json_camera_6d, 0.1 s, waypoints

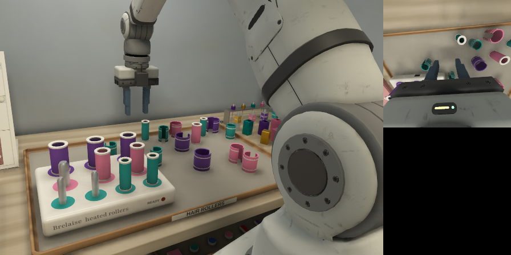R -156 -51 821, -7 93 35, 86 -12 49, 41. Camera 376, 7 -93 -35
{"arm": {"position": [-0.156, -0.051, 0.821], "rotation": [-0.501, -0.342, 0.795, 0.862, -0.119, 0.492], "gripper": 0.041}}

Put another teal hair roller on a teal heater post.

{"arm": {"position": [-0.143, -0.045, 0.881], "rotation": [-0.501, -0.345, 0.793, 0.862, -0.122, 0.492], "gripper": 0.041}}
